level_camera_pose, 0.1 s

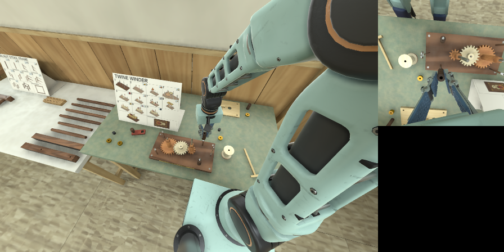R 77 536 326, 0 100 0, -99 0 -11, 20. Base. Camera 692, 0 82 57, 100 0 0
R519634331500600500401500489020 B500500500

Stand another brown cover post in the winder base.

R519635331500600500401500489000
